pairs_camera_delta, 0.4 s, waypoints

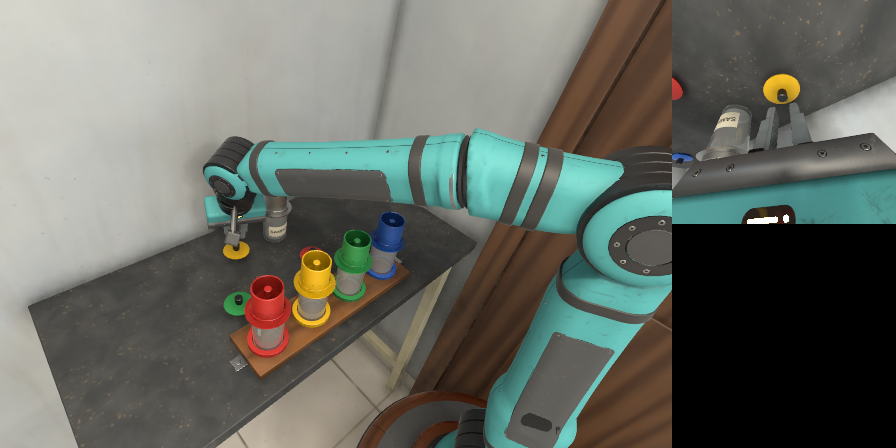R -219 20 807, -23 50 83, -93 14 -34, 17. Camera 613, 12 -76 -63

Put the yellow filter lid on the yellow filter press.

position x=-3 y=+15 z=+14 rotation rx=+0.0 ry=+0.0 rz=-0.1 grip=+11
